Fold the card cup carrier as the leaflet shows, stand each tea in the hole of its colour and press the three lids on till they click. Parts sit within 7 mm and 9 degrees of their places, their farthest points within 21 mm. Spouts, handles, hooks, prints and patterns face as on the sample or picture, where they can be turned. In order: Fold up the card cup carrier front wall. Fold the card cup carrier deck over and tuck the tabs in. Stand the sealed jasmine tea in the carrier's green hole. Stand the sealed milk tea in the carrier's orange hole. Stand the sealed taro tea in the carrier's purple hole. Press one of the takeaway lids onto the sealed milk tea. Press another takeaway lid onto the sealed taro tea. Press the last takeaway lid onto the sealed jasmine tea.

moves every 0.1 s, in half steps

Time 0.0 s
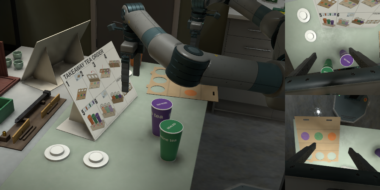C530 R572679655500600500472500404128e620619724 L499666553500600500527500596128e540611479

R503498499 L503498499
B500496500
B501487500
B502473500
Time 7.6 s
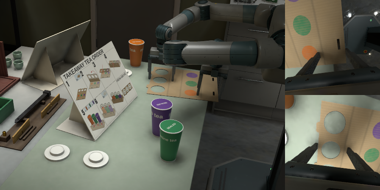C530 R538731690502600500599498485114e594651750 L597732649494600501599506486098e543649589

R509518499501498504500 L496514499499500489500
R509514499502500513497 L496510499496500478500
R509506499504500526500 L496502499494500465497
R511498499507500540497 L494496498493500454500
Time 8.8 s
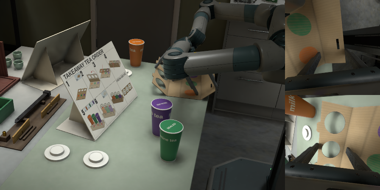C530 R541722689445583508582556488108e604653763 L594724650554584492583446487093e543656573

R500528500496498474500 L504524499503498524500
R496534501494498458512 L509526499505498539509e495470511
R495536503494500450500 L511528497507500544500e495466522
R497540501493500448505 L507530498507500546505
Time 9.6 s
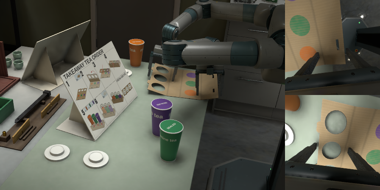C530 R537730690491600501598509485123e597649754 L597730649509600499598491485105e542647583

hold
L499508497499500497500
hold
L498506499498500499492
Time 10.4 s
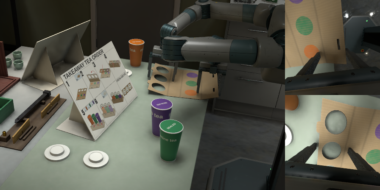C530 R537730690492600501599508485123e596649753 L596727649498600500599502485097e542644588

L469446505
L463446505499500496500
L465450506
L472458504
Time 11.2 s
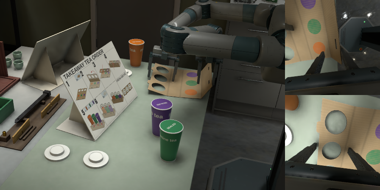C530 R537730690492600501599508485123e596649753 L591714650501600500599499485062e542633583

L509494499502500513460
L504498499505500525460
L496500501506500535476
R506516500 L496502501505500537500e511476566
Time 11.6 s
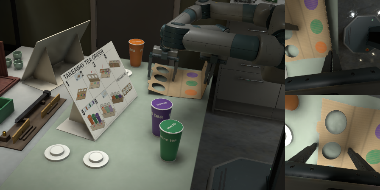C530 R537730689493600501599508485123e596649753 L591714650489599502598511485004e542631589

R502498501e501496503 L498508499502500526500
R495480503e499484502 L498514499
R478466504 L496514501
R458456506501500504460
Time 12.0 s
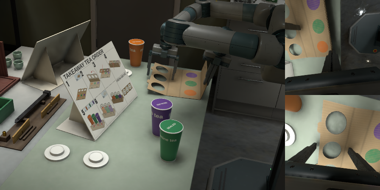C530 R535727690491600501599509485124e596647754 L591715650477597503596523486002e544629595

R439462506499500502460
R430474510500500500460
R432488510501500498460
R443496508500500500460
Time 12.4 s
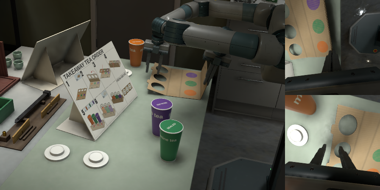C530 R524723692492600501599508485039e592645749 L591715650477597503596523486002e544629596

R465500504500500500460
R485500502501500503461
hold
hold
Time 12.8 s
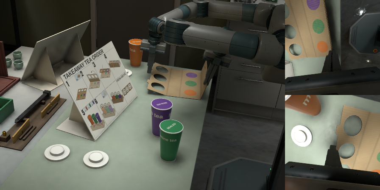C530 R521723692491600502599509485000e591645746 L591715650477597503596523486002e544629596

R502498501500500500500
hold
hold
R500530500 L498510499
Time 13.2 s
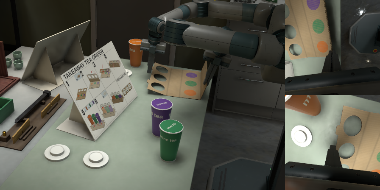C530 R521723692491600501599509485000e591645746 L591715650477597503596523486002e544629596

R500554500 L496514499
R504556499
R507528498e501514498
R511494497500500500500e499492502 L496514499
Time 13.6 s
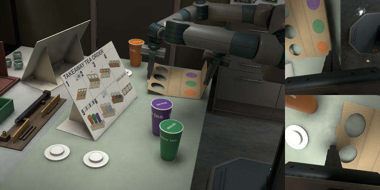C530 R521730692491600501599509485000e591650746 L591715650478597503596523486002e543629595

R518470495499500496500
R531448495498500493500 L496514499500500500500
R544432493499500489500
R566426489498500487500
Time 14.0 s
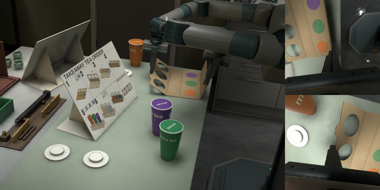C530 R525721692494600501599506485000e591645748 L591715650478597503596523486002e543629595

R586432485498500487500
R608456481e526472539
R622484479
R626508478
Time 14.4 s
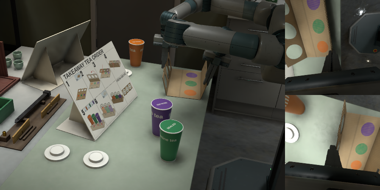C530 R542714689498600500599502485000e595639754 L591715650477597503596523485002e543629595

R624524480
R616532475501500503500
R610536469501500509500
R600528468503500518500
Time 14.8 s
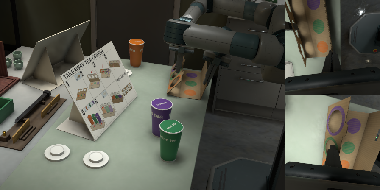C530 R561719685494600501599506485000e600642760 L591715650477597503596523485002e543629595

R591514469502500521500
R576502477502500520500
R561498485502500513540
R543502490501500504540
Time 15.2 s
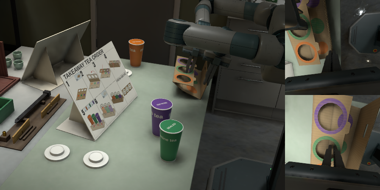C530 R573719682483598503597518485020e602644762 L591715650477597503596523485002e543629595

R530506492500500494540
R518514495497500482518e499504497
R518520495496500472500e495504494
R520524496495500463500
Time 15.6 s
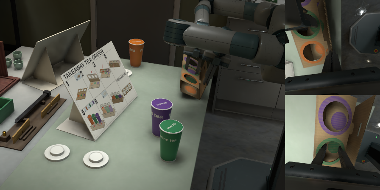C530 R576722681494600501599507485045e602645762 L590715650477597503596524486002e543629595

R523522494495500456500
R523518494493500454500
R521512494495500456500
R516506496497500470500
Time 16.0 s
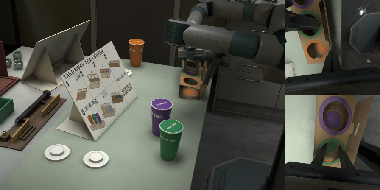C530 R579724681516599498598483486045e600647760 L590715650477597503596524486002e543629595

R509502497498500485500
hold
hold
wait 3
R505498497499500496500
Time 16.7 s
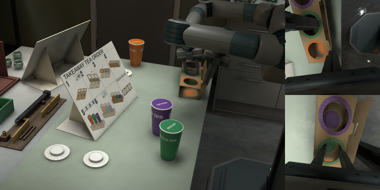C530 R580725681523597497596477486046e600648759 L590715650476597504596524486002e543629595

R505498497498500493500
R508496496499500491500 L498514499499500491500
R508498496499500491500 L494512500498500487500
L489512501495500475500
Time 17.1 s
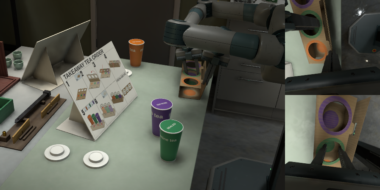C530 R580724681527596496595473486046e600649758 L590715650479598503597521486002e543629593

R503498497 L485512502495500467500
L483510501495500463500
L485510502496500465500
L491508501497500476500
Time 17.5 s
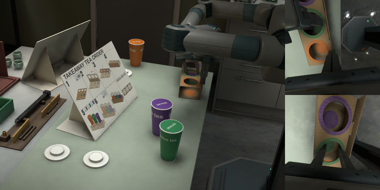C530 R580724681528596496595471486046e600649758 L586714651500600500599500485002e542631583

L498506499
R501494498 L503502499
R501492498500500500490 L503496499501500496512
R501492498500500500490
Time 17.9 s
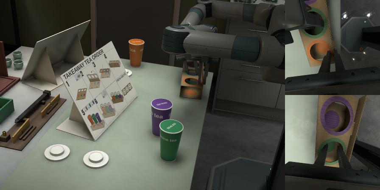C530 R580724681528596496595471486036e599649758 L586714651502600500599498485014e541631580

R501494498500500500490 L503494499
R501496498500500500487
hold
R502498501
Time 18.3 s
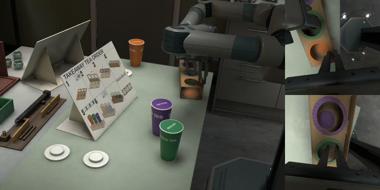C530 R580723680528596496595471486023e599648758 L586714651503600500599497485014e541631580

hold
hold
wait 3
R496482499 L501482498
R491460501 L498464493500500500511
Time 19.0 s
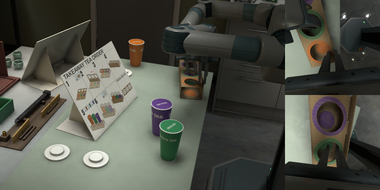C530 R580723681529596496595471486023e599648758 L586714651504600500599496485014e541631580

R480424504 L487440475
R469400507 L473428452499500502516
R445394523501498504500 L455436421
R423406539501498509500 L443452401499498502517
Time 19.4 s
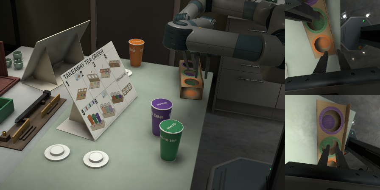C530 R575708682528596496595472486023e599640758 L582703644503600500599497485035e542623570

R403426556501496511500e503448503 L438468389
R391444567502496513540e502458501 L437474384500496500507
R385454573502496513540e497468495 L440476383
R385460575502496515540e493474489 L442474384499496502518
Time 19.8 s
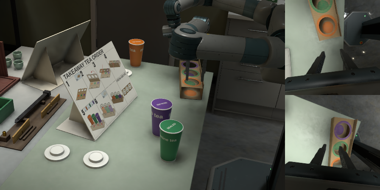C530 R557697693522598497597478488063e599632759 L571698625503600500599497487059e547622543

R385460575502496515540 L444474382
R384462577504496516538 L447474381497498501507e563498371
R382464577504496516500 L449474380497498501500
R380468576504494516500 L449474380497498501518
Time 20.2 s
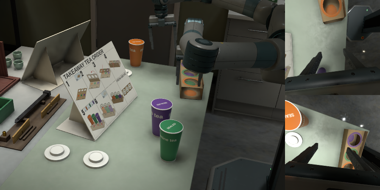C530 R537690706514599498599486490112e598628756 L561693605502600500599498488084e558622520

R380482576504494516500 L454476379499496502500
R378496575504496516500e467498450 L454476377499496502505
R379508574504496516500 L457478376
R384512571504496516500 L459480374497498501505
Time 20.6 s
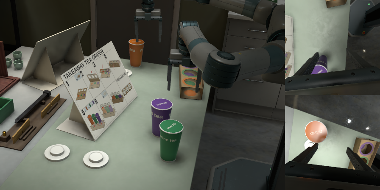C530 R518688717507600499599493492112e592627748 L554690586502600500599498490107e572624501

R406514559502496513500 L461486375497498501500
R432512544 L464492374e579518432
R463508526502498507500 L466496372499496502500
R486504512503500505500 L469498371
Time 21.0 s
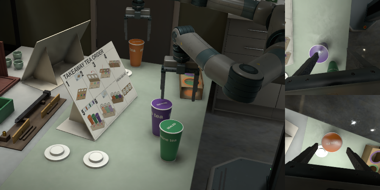C530 R503690727502600499600498494112e586629739 L546688564502600500600498491112e587628488

R499500504 L473500370
L474502373497498503500
L476506375497496503500
L478508382
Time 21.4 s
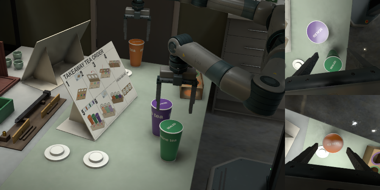C530 R502690727500600500600500494112e586629739 L541689539501600500600499493112e600633479

L484508403
L490506430
L497502461
hold
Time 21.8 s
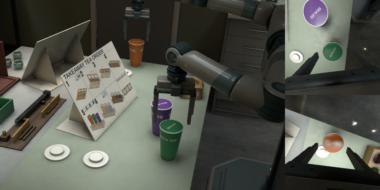C530 R501690727500600500600500494112e586629739 L538690525500600500600500494112e607635476

hold
hold
hold
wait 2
L503496505
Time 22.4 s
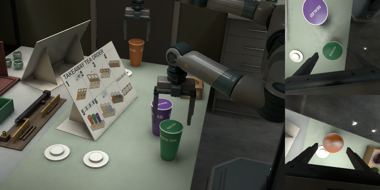C530 R501690727500600500600500494112e586629739 L538690525500600500600500494112e607635476

R503498503
hold
hold
hold
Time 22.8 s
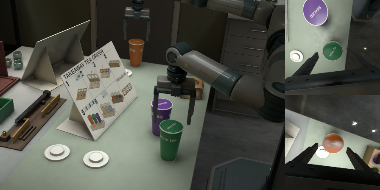C530 R501690728500600500600500494112e586629739 L538690525500600500600500494112e607635476

L504512501
L504530501
L504556501
L503570499500500500485
